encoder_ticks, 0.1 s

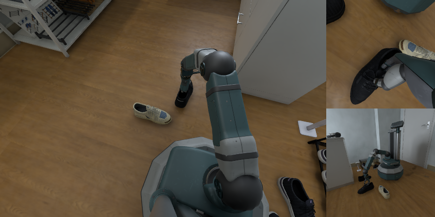R joints -27 64 75 41 -149, 611 244 131, 60 -4 -80, -80 5 -60, 15, tips 16 35 123, 21 66 125, 4 65 125. Torso joints 16. Base. Head 20 63. Camera 0 195 947, 43 15 -89, 34 -94 0
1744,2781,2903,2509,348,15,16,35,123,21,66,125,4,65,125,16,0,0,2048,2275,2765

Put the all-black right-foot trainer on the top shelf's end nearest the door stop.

1743,2717,2933,2544,350,0,16,44,120,21,59,123,4,59,123,16,0,0,2048,2274,2765
